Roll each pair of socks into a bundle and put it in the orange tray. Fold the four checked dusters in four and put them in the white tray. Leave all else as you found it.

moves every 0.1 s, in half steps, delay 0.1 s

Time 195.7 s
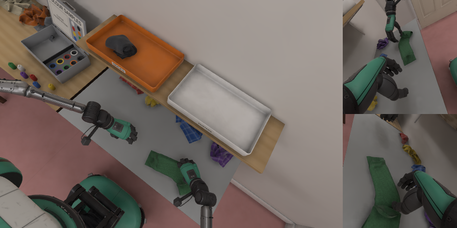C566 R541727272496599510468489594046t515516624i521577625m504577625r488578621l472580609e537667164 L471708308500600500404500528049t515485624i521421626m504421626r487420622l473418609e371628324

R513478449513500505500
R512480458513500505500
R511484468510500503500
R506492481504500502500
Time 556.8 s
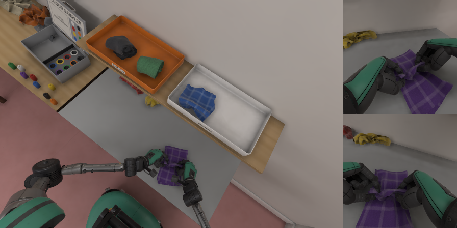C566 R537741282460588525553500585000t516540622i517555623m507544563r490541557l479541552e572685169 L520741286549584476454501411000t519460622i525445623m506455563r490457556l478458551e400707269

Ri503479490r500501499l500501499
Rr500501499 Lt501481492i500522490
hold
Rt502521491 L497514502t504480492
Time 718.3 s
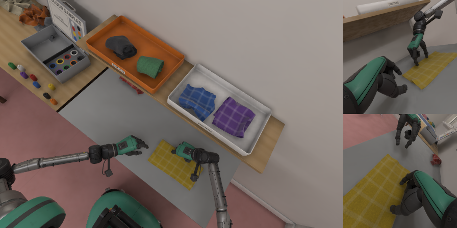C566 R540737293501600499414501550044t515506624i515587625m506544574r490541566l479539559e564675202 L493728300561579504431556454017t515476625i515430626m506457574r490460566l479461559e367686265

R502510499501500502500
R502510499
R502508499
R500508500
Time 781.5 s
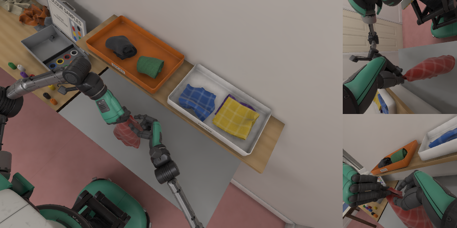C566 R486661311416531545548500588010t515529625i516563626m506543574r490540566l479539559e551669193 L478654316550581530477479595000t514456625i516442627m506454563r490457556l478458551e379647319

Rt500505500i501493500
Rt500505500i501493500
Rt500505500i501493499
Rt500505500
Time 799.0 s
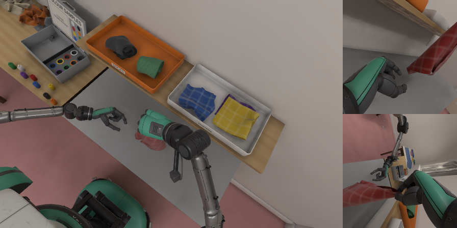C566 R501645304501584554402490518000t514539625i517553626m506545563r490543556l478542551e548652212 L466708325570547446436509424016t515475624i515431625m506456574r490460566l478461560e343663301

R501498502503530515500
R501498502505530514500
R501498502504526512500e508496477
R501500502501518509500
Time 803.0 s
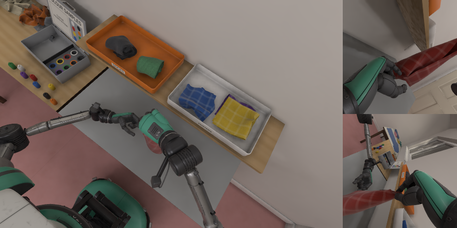C566 R502644305507583556415476547000t514539625i517553626m506545563r490543556l478542551e551653205 L485705317562497421421500438016t515475624i515431625m506456574r490460566l479461560e364692300

hold
hold
hold
hold
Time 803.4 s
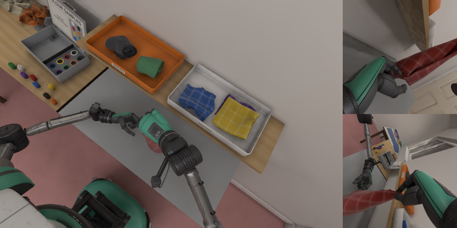C566 R502644305507583556415476547000t514539625i517553626m506545563r490543556l478542551e551653205 L485705317562497421421500438016t515475624i515431625m506456574r490460566l479461560e364692300

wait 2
L502510496499502498500
L508518490496504498500e516522489
L515516483495506496500e523530484
L523510477495508496500e527530486
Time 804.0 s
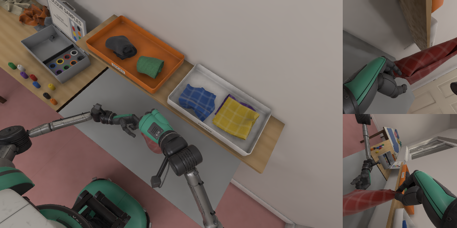C566 R502644305507583556415476547000t514539625i517553626m506545563r490543556l478542551e551653205 L486707316560495420420500440016t515475624i515431625m506456574r490460566l479461560e366695299

L526504475496506498500e527528486
L526496475499506498500e523524487
L518488480499504498500e515514490
L511484488e505508494
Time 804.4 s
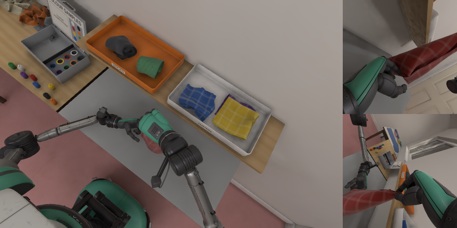C566 R502644305507583556415476547000t514539625i517553626m506545563r490543556l478542551e551653205 L491708311556492418417500444016t515475624i515431625m506456574r490460566l479461560e372701296

L504484495e499504496
L500488500e498504497
L500492500
hold
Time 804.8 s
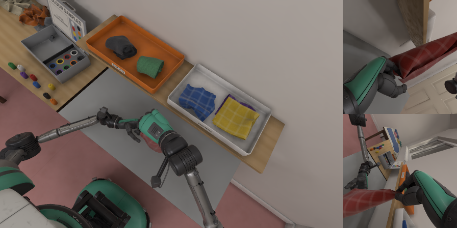C566 R502644305507583556415476547000t514539625i517553626m506545563r490543556l478542551e551653205 L492705309556491417417500444016t515475624i515431625m506456574r490460566l479461560e372702295

hold
hold
hold
hold
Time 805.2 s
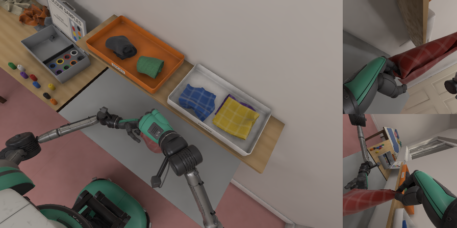C566 R502644305507583556415476547000t514539625i517553626m506545563r490543556l478542551e551653205 L492704309556491417417500444016t515475624i515431625m506456574r490460566l479461560e372702295

hold
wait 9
L497498499t500496500i500502500
L496498501t500495500i500504500e497504492
Lt500495500
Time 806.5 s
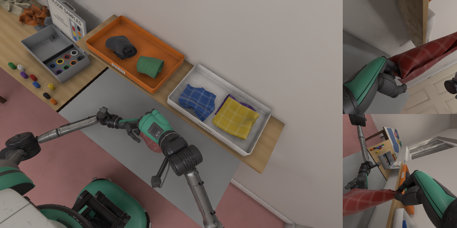C566 R502644305507583556415476547000t514539625i517553626m506545563r490543556l478542551e551653205 L492704309556491417417500444014t515473624i515432625m506456574r490460566l479461560e372702295

Lt500496500i500504500
Lt500496500i500504500
Lt500496500i500504500
Lt500496500i500504500
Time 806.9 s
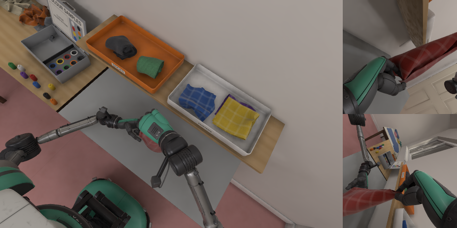C566 R502644305507583556415476547000t514539625i517553626m506545563r490543556l478542551e551653205 L492704309556491417417500444006t515468624i515437625m506456574r490460566l479461560e372703294

Lt500496500i500504500
Lt500496500i501504500
Lt500496500i501504500
Lt499496500i500504500
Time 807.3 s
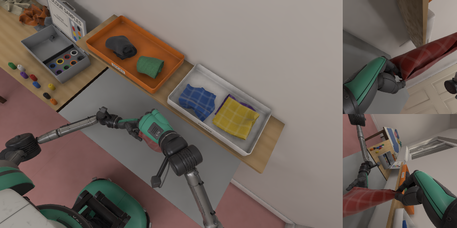C566 R502644305507583556415476547000t514539625i517553626m506545563r490543556l478542551e551653205 L492704309556491417417500444000t515463624i516442625m506456574r490460566l479461560e372703294

Lt500496500i500504500
Lt500495500i500504500
Lt500495500i501505500
Lt500494499i501506499
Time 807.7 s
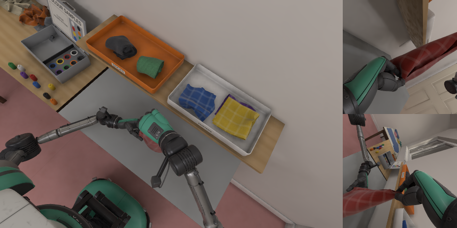C566 R502644305507583556415476547000t514539625i517553626m506545563r490543556l478542551e551653205 L492704309556491417417500444000t515460625i516444626m506456574r490460566l479461560e372703294

Lt500493499i501507498
Lt500495499i500505499
Lt501485494i502516494m500500498r500500498l500500499
Lt503475489i505527489m500500497r500500497l501500497
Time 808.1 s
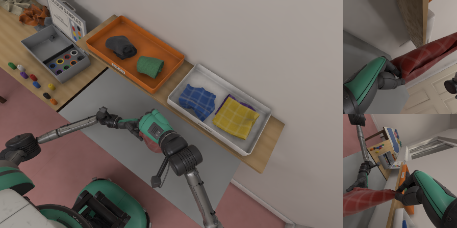C566 R502644305507583556415476547000t514539625i517553626m506545563r490543556l478542551e551653205 L492704309556491417417500444000t515459626i516444627m506456574r490460566l478461559e372703294

Lt504469484i507532484m500500497r500500497
Lm500500497r500500497l501499497
Li506531484m500500497r500500497
Lm500500497r500500497l500500498
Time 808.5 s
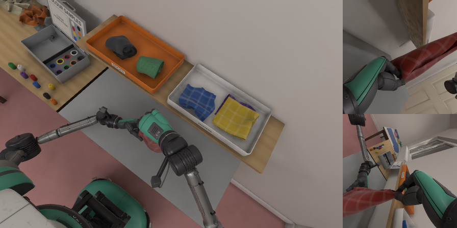C566 R502644305507583556415476547000t514539625i517553626m506545563r490543556l478542551e551653205 L492704309556491417417500444000t515460625i516447626m506456570r490460562l479460556e372703294

Lm500500497r500500497l500500498
Lt503467485m500500497l500500498
Lm500500497r500499497l500499498
Lm500500497l500499498
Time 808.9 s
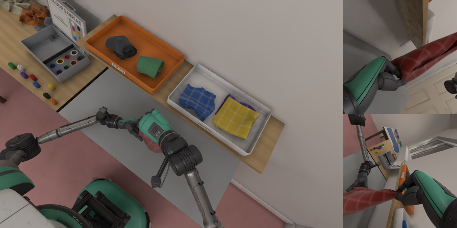C566 R502644305507583556415476547000t514539625i517553626m506545563r490543556l478542551e551653205 L492704309556491417417500444000t515461625i517447626m506456567r490460559l479460554e372703294

L496498501
L490498500m500499498r500499499l500499499e493504493
L484498499l500499499e489506488
L480496499r499499499e486504487
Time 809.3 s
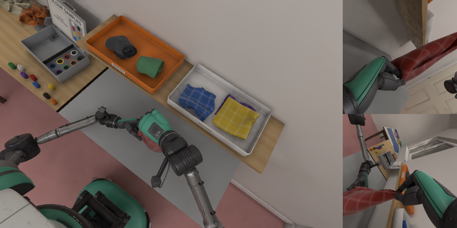C566 R502645305507583555415476547000t514539625i517553626m506545563r490543556l478542551e551653205 L491704309556491417417500444000t515460625i517447626m506456563r490459557l478459552e371703294

L477492502r499499499e483500490
L477494502
L483496500r500499499
hold
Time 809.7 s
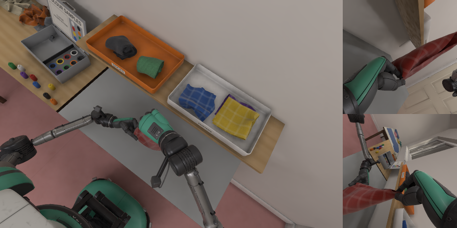C566 R502644305507583556415476547000t514539625i517553626m506545563r490543556l478542551e551653205 L486703310556491417417500444000t515460625i517447626m506455563r490458556l478458551e368703292

L497498499
L500498500
hold
hold
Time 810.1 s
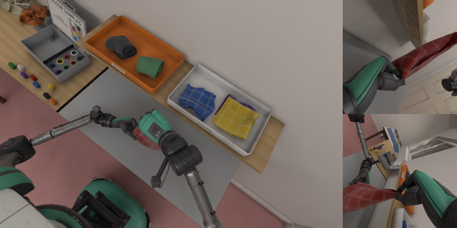C566 R502644305507583556415476547000t514539625i517553626m506545563r490543556l478542551e551653205 L485703310556491417417500444000t515460625i517447626m506455563r490457556l478458551e367703291

hold
hold
hold
hold
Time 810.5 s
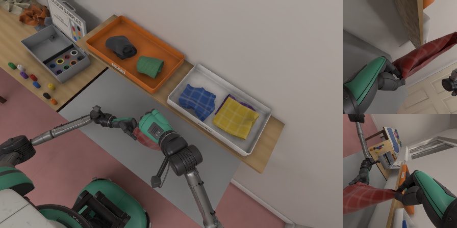C566 R502644305507583556415476547000t514539625i517553626m506545563r490543556l478542551e551653205 L485703310556491417417500444000t515460625i517447626m506455563r490457556l478458551e367703291

hold
hold
hold
hold
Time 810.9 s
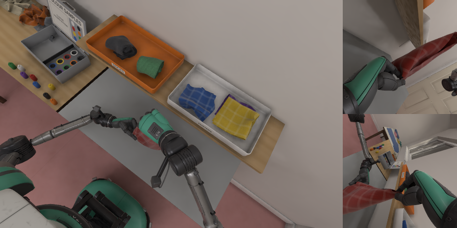C566 R502644305507583556415476547000t514539625i517553626m506545563r490543556l478542551e551653205 L485703310556491417417500444000t515460625i517447626m506455563r490457556l478458551e367703291

hold
hold
hold
hold
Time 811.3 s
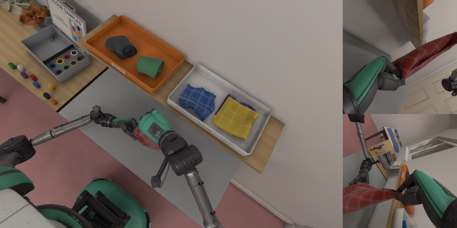C566 R502644305507583556415476547000t514539625i517553626m506545563r490543556l478542551e551653205 L485703309556491417417500444000t515460625i517447626m506455563r490457556l478458551e367703291

hold
hold
R505502494497508507500 L494494502508498504500
R513504486494516512500 L489486505514496510500
R518506480491520516500 L483478507521496512500
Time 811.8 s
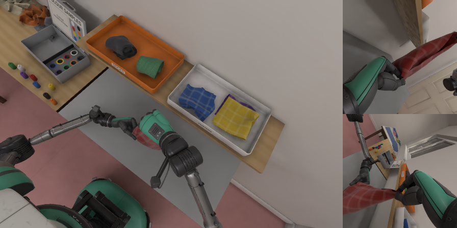C566 R503645304506584554418474551000t514539625i517553626m506545563r490543556l478542551e551653204 L485702310556495418418500443000t515460625i517447626m506455563r490457556l478458551e366702292

R523508477491524518500 L480476506525496515500
R525510476492526520500 L481474508526496516500
R523512477490528521500 L483472507526496516500
R521512478490528521500 L483472507527496515500
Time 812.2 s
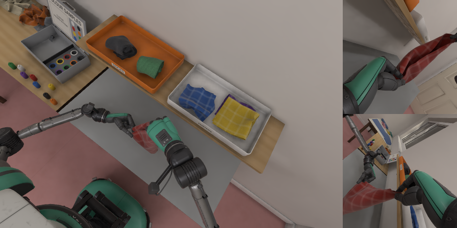C566 R507647299504588548433467566000t515539625i517553626m506545563r490543556l478542551e553654196 L481698312558516421419502441000t515460625i517447626m506455563r490457556l478458551e359693296

R521514478490526521500 L485472506527496515500
R520516479490526521500 L486470505526496516500
R518516480492528520500 L486468505526494516500
R518516480491528518500 L487468502526494516500
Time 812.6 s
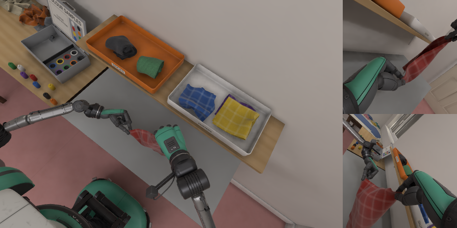C566 R511650294499591542451463579000t515539625i517553626m506545563r490543556l478542551e554655188 L478693313558536427421504439000t515460625i517447626m506455563r490457556l478458551e353682301

R517516479489526520500 L488466501526496516500
R517518479490526521500 L490466502527496518500
R516520481490528521500 L491466501529496517500
R515520483490528521500 L493466500527496515500
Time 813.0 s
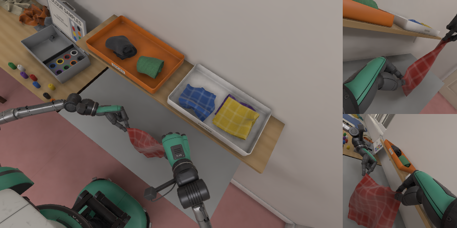C566 R514654290493593536474463589000t515539625i517553626m506545563r490543556l478542551e554655181 L475687315555557439423507437000t515460625i517447626m506455563r490457556l478458551e349671303

R513520484490526521500 L493466500526496516500
R513522484489526520500 L494466499526496516500
R512524482489526520500e498494472 L496464498526496516500
R510522483492528520500e498494472 L498464497526496516500
